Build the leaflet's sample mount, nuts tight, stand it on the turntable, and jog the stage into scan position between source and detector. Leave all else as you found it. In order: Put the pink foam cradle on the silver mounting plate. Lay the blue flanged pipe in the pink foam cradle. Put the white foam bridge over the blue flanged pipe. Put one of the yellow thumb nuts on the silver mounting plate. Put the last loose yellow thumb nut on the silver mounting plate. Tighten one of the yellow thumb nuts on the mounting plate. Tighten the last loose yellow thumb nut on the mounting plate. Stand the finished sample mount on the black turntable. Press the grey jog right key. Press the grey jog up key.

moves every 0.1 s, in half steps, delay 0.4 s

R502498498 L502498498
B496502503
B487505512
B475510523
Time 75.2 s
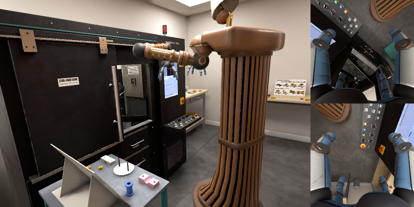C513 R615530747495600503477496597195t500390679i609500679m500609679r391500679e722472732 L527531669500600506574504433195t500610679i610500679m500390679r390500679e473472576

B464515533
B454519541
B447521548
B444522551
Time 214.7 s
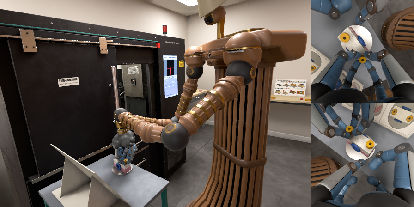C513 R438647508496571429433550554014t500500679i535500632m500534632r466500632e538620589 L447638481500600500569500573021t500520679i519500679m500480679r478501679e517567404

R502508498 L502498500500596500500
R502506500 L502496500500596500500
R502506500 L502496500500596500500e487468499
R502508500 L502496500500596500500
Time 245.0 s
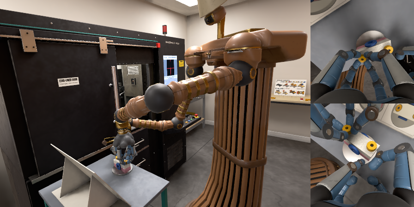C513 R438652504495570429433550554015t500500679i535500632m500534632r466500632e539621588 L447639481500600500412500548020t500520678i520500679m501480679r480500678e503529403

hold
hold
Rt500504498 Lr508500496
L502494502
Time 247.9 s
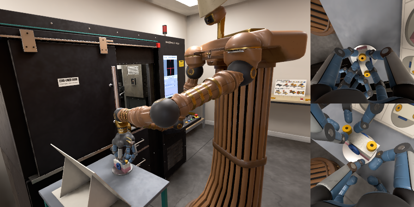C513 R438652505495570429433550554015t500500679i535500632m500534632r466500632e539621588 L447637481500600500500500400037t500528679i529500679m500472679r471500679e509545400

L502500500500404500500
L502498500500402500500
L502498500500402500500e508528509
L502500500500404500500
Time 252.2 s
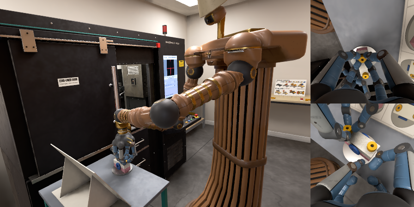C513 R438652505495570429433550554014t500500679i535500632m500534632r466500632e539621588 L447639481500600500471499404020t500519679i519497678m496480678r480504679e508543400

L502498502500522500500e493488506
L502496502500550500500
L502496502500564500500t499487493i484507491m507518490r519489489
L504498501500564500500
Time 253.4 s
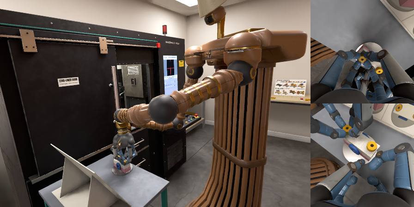C513 R438652505495570429433550554014t500500679i535500632m500534632r466500632e539621588 L447639481500600500427500432019t500519679i519499678m498480678r480500679e507540400

L504498501500556500500t499487492i483508490m508516490
L504498501502540500500e497492503
hold
L504498501500504500500
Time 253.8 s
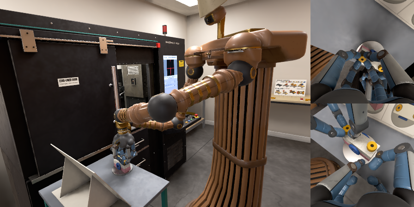C513 R438652505495570429433550554014t500500679i535500632m500534632r466500632e539621588 L447639481499600500412499453019t500519679i519500678m498480678r480500679e506538401

Lt499486493m509515492r519494489
Lt499488494i486504492m507513493r516496491
Lt500495497i494503497m503506497r507498496
Lt500500499i501500500m499500500r500499500
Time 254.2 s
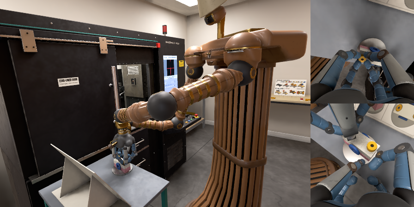C513 R438652505495570429433550554014t500500679i535500632m500534632r466500632e539621588 L447639481499600500405500469019t500520679i519500678m499481678r480500679e506537401

Lt500501500m500499500r499499500
Lt500501500i501500500m500498500r498499500
L502498500t500501500i502501500m500497500r498499500
Rt500501499 Lt500504499i504501500m500495500r495499500
Lt500510499i511501500m501489501r490499500
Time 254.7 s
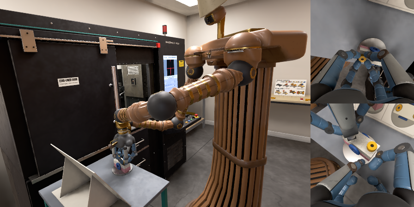C513 R438652505495570429433550554014t500500679i535500632m500534632r466500632e539621588 L447639481500600500405500469023t500522679i521499679m498480678r479501679e506537401

Lt500512499i512500500m501489501r489500500
Lt500508500
Rt500502499 Lm501495500
hold
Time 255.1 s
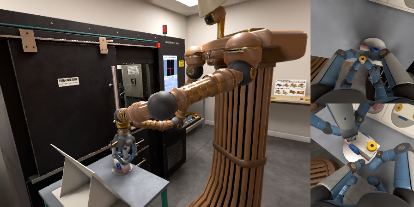C513 R438652505495570429433550554015t500500679i535500632m500534632r466500632e539621588 L447638481500600500405500470030t500525679i524500679m498476678r475500679e506537401

L502498500
L502480500
L502456500
L502442500500498500500
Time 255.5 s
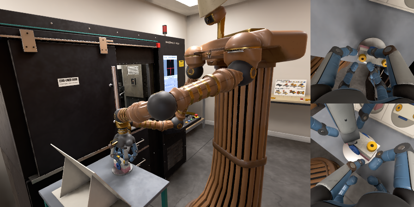C513 R438652505495570429433550554015t500500679i535500632m500534632r466500632e539621588 L447638481500600500405500470050t500535679i534500679m500466679r466500679e506537401

L506442499500494500500
R503498497 L506458499498484502500e499474494
R502488500t500503499 L504478499497470505500
R502476508 L505490503497464507500
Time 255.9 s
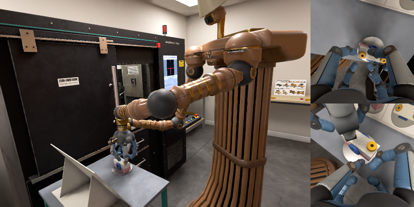C513 R438652505495570429433550554015t500500679i535500632m500534632r466500632e539621588 L447629482499600500405499468051t500535679i535500679m500465679r466500679e506533399

R504466520t500499501 L504492501497462507500
R508454535 L507492503499462506500
R507442552e491492526 L507492503498462509500
R511446569t500499500e498492529 L506494501497464507500
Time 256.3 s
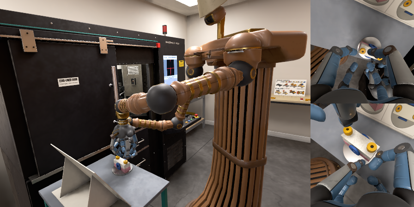C513 R438650505495571429433550555012t500502678i535500632m500534632r466500632e539621588 L448625481496600498413496451051t500535679i535500679m500465679r466500679e506529398

R517458586 L504494501497464507500
R525472595 L504494501497462507500e495498507
R529484596500496500500 L506496501497462507500
R526490582506478507500 L506496501497464507500
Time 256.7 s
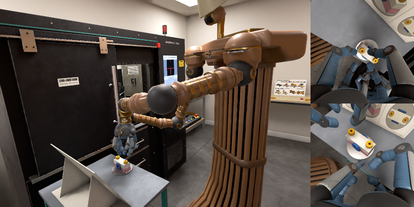C513 R440638519494571429433550555014t500500679i535500632m500534632r466500632e540620592 L449623482491599495434490426051t500535679i535500679m500465679r466500679e506530398

R524494562514456517500 L506496501498464509500
R519498551520438526500e453468565 L504496501497464507500
R518498543521430530500e448456589 L504498499497466507500
R521498549523426532500e451454586 L504498499499472504500
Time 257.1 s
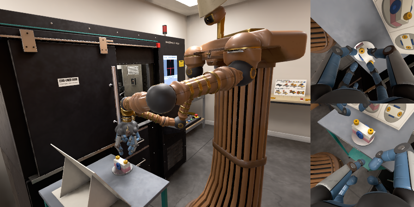C513 R445635536496571430428547551014t500500679i535500632m500534632r466500632e545621594 L449622482488599490455486412051t500535679i535500679m500465679r466500679e506530399

R528500553523424532500e462462570 L506498501499478504500
R530498553521424532500e474466559 L504498499498488502500
R530498555524424534500e483468555 L504498499
R530498555524424534500e494468557
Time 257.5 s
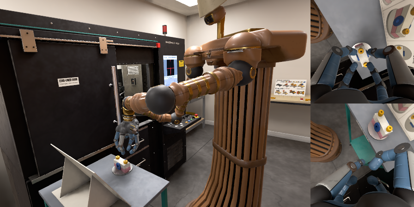C513 R449635548511582444403522513014t500500679i535500632m500534632r466500632e537614609 L449622482487598486480483404051t500535679i535500679m500465679r466500679e505531401

R530498555523424532500e503470559 L503498497500500502500
R531500557523424532500e514468563
R532500554524424534500e525466568 L502500500500500500500
R532500554522426534500e535460576
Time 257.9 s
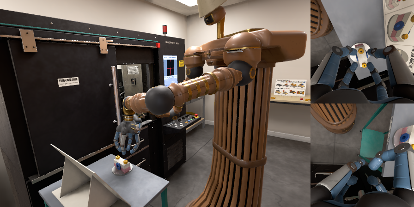C513 R456636562513595470412496452014t500500679i535500632m500534632r466500632e536608622 L450622482486598485485483403051t500535679i535500679m500465679r466500679e504531401

R533500556521426532500 L504498499
R533500558523426532500
R533500556522426534500
R532500554521426532500
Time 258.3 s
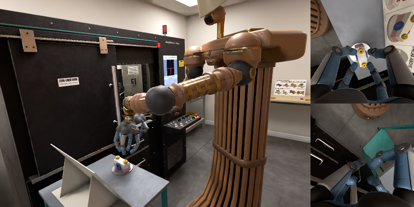C513 R462636574500599489448490415014t500500679i535500632m500534632r466500632e543601637 L450622482486598485485483403051t500535679i535500679m500465679r466500679e505532401

R532500552519430531500
R526500544516444525500e564406576
R519500533510458518500e530392571
R512498520506474511500e503410553
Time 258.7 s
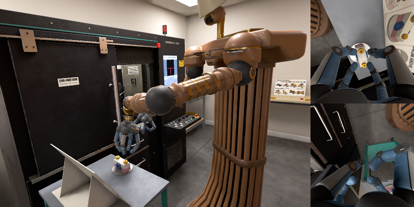C513 R468637587477597500505501400014t500500679i535500632m500534632r466500632e559587656 L450622482486598485485483403051t500535679i535500679m500465679r466500679e505532401

R506498509501488506500e491446526
Re490476510
hold
hold
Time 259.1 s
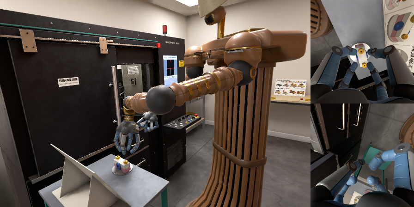C513 R472637595463593499537514408014t500500679i535500632m500534632r466500632e568566671 L450622482486598484485482403051t500535679i535500679m500465679r466500679e505532401

hold
hold
Lt500506499i496500500m500496499r496500499
Lt500509501m500494501r496500500
Lt500510502i492500497m500494502r495500501
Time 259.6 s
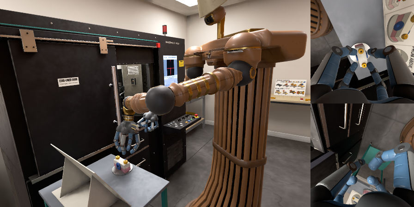C513 R471637595463593498538514408014t500500679i535500632m500534632r466500632e568563673 L450622482486598484485482403051t500535679i535500679m500465679r466500679e505532401

Lt500511502i492500497m500493502r494500501
Lt500510501i492500497m500494501r494500501
Lt500509500i492500496m500495500r495500500
Lt500509500i492500496m500495500r494500500
Lt500510500i492500496m500494500r494500500
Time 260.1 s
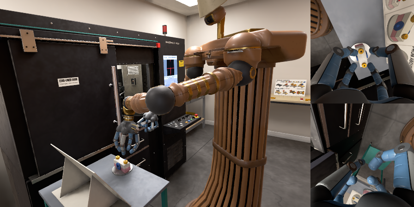C513 R471637595463593498538514408014t500500679i535500632m500534632r466500632e568563673 L450622482486598484485482403066t500545680i529500677m500459680r461500679e505532401

Lt500510500i493500496m500494501r494500501
Lt500510500i493500496m500494501r493500501
Lt500510499i493500495m500494500r493500500
Lt500509499i493500495m500495500r494500500
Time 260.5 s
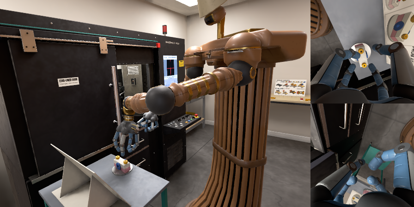C513 R471637595463593498538514408014t500500679i535500632m500534632r466500632e568563673 L450622482486598484485482403085t500558680i519500673m500453680r454500680e505532401

L502500500500498502500t500508499i493500495m500495500r494500500
L503502503498492509500i493500495m500494500r493500500
L504506509498486517500i494500495m500494500r494500500
L504510518496478528500i494500495m500494500r494500500
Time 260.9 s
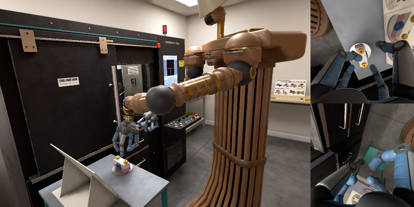C513 R471637595463593498538514408014t500500679i535500632m500534632r466500632e568563673 L450622482486598484485482403105t500571680i511500668m500446681r446500680e505532401

L505512521493472534500i494500495m500494500r494500500
L505514523492470537500i494500495m500494500r494500500e481516545
L505516523492470537500i494500495m500495500r494500500
L504516526492470539500i494500494m500495499r494500499
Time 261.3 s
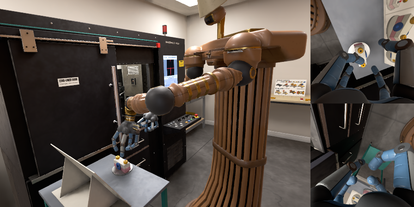C513 R471637595463593498538514408014t500500679i535500632m500534632r466500632e568563673 L449623484479596482495480402118t500577679i503500662m500439681r439500680e504534403

L503516524492470539500i494500494m500495499r494500499
L503518524492468539500i495500494m500495499r494500499
L503518524492468539500i495500494m500494499r494500499
L504518526492470539500i495500494m500494499r495500499e488542586
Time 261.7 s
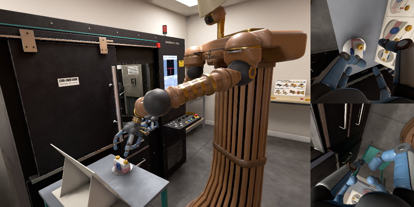C513 R471637595463593498538514408014t500500679i535500632m500534632r466500632e568563673 L449626489457584468527478406125t500577679i495500655m500432681r431500680e500539414

L504516526492470539500i495500494e493542590
L503516524492470537500i495500494e499546590
L503516522493472534500i495500494e504542585
L503512516494478528500i496500494e500522576
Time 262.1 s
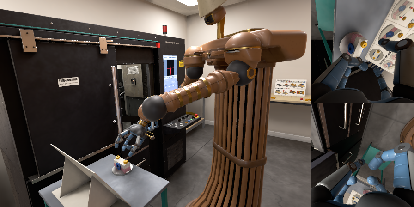C513 R471637595463593498538514408014t500500679i535500632m500534632r466500632e568563673 L449630494445568452554485417132t500577679i488500647m500425679r424500679e498548430

L503508512494484522500i496500493e492494569
Li496500493e492486541
Li496500493
L502498498500500500500i496500493
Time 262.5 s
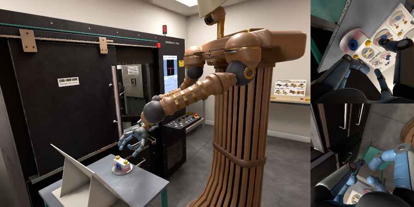C513 R471637595463593498538514408014t500500679i535500632m500534632r466500632e568563673 L448633498442552438571496430134t500577679i483500641m500423679r423500679e498556448

Li497500493
Li497500493
L502502498i496500489
L498514490i497500490
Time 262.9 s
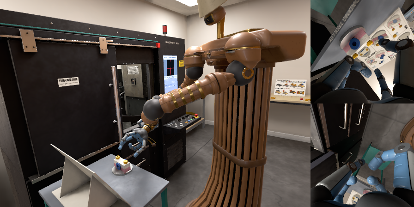C513 R471637595463593498538514408014t500500679i535500632m500534632r466500632e568563673 L448633500441547434575500434134t500577679i478500633m500423679r423500679e497554453

L491528479500502500500i499500492
L487536476500504500500i500500494
L487536476502504500500i501500495
L488528480
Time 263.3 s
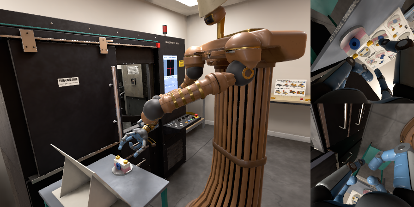C513 R471637595463593498538513408014t500500679i535500632m500534632r466500632e568563673 L448635499441547434575500434134t500577679i474500620m500423679r423500679e497555453

L490518484500502500500e500498498
L490512484
L488512484
L488512484
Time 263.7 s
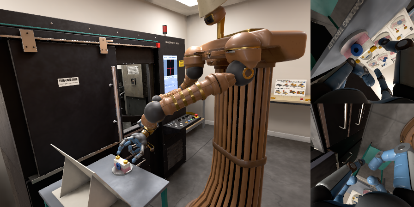C513 R471637595463593498538514408014t500500679i535500632m500534632r466500632e568563673 L445642495440547435574500432134t500577679i474500614m500423679r423500679e498558450

L490510484
L496506489
L499502494
hold
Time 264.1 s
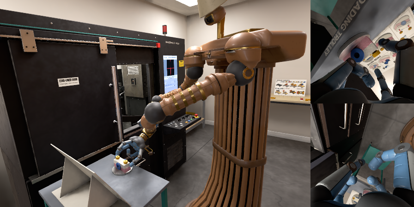C513 R471637595463593498538513408014t500500679i535500632m500534632r466500632e568563673 L442645491440547435573500432134t500577679i474500613m500423679r423500679e498558449

hold
hold
Lt500483499m500514500
Lt500483499
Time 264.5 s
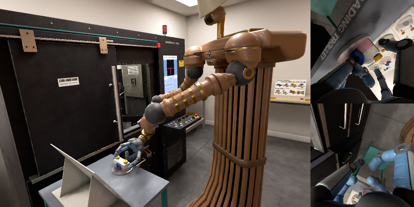C513 R471637595463593498538513408014t500500679i535500632m500534632r466500632e568563673 L440647490440547435573500432134t500577679i474500613m500423679r423500679e499558448

Lt500487499m500513500
Lt500492500m500511500
Lt500488500m500511501
Lt500484499
Lt500480498
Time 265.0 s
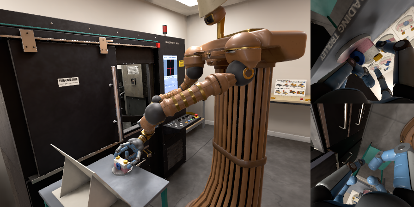C513 R471637595463593498538514408014t500500679i535500632m500534632r466500632e568563673 L440647489440547435573500432110t500565679i474500613m500434679r423500679e499558448

Lt500478496
Lt500478494
Lt500479493
hold
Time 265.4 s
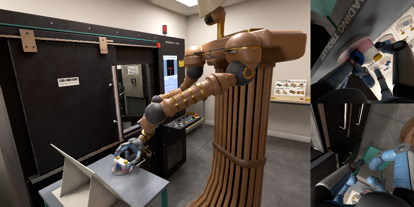C513 R471637595463593498538514408014t500500679i535500632m500534632r466500632e568563673 L440647490440547435573500432109t500562680i474500613m500434681r423500679e499558448

hold
hold
hold
hold
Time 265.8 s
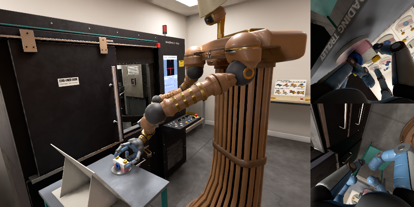C513 R471637595463593498538514408014t500500679i535500632m500534632r466500632e568563673 L440647490440547435573500432108t500556679i474500613m499428681r423500679e499558448

L500496500
L500492500
L502482500
L502472500
L502466500
L504464499
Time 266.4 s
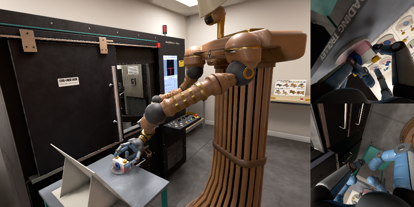C513 R471637595463593498538514408014t500500679i535500632m500534632r466500632e568563673 L440646490440547435573500432108t500554678i474500613m500427682r423500679e499558448

L503464497
L503460497500502502500e492476491
L503446497e489466488
L509434494500504500500e489460478
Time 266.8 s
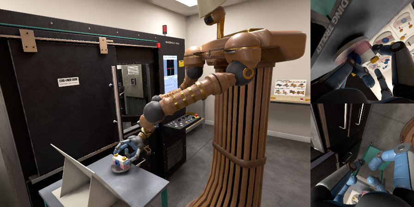C513 R471637595463593498538514408014t500500679i535500632m500534632r466500632e568563673 L440639490440547436573500432108t500553678i474500613m503426682r423500679e497555446

L522434479500506500500e493458459
L536442459500506500500e498462443
L549458444500508500500e504470436
R503498493 L557470434498506502500e509474430
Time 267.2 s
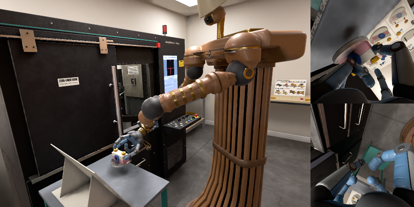C513 R471637595463593498538513408014t500500679i535500632m500534632r466500632e568563673 L441628489438547438571500429108t500553678i474500613m503425682r423500679e495548442

R501498475502494502500e460486503 L559476432498506502500e514478433
R498500453504490501500e425476504 L559478434498506500500e516480433
R495502429504486501500e410494489 L559476434498506500500e517472437
R493502410505480503500e408520473 L561476432500504500500e516462443
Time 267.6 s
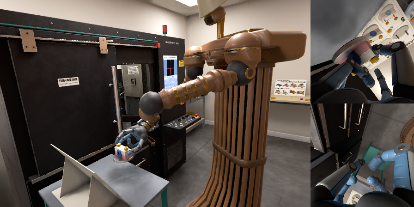C513 R471637594462593498538514409014t500500679i535500632m500534632r466500632e568563673 L452620477434547442566501425108t500553678i474500613m503425682r423500679e496540426

R493500401507478503500e406532461 L561476432500504500500e515460446
R494500399507478503500e403534451 L561478433500506500500e519462447
R494502399505478503500e406534445 L561476433498506500500e523464446
R494502399505478503500 L558478436498504500500e523468448
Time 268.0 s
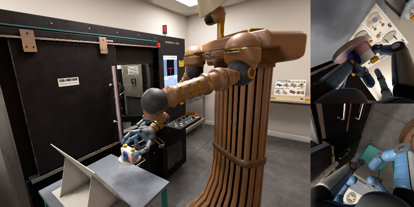C513 R470638580462592497548517414014t500500679i535500632m500534632r466500632e550562671 L463616464431547445562500422108t500553678i474500613m503425682r423500679e500533411

R494502399505478503500 L550482448500502500500e521472457
R492502399507478503500 L537484461500502500500
R491502400507480503500 L522490477
R492502399505480503500 L510494490
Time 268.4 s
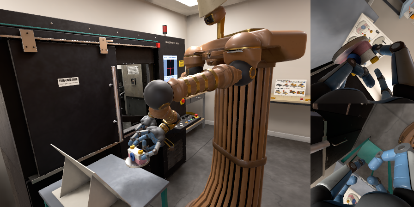C513 R468638558461592495561522424014t500500679i535500632m500534632r466500632e530570660 L475611450428547449558500419108t500553678i474500613m503425682r423500679e505525399

R493500403505478503500 L505496497
R495500411505480503500
R497500429502484502500
R500500451500488502500
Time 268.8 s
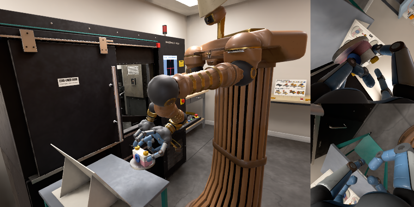C513 R465639535461592493572526436014t500500679i535500632m500534632r466500632e510575643 L480609444428547450557500418108t500553678i474500613m503425682r423500679e508522394

R500498473500494502500
R502498489
R502498498
hold
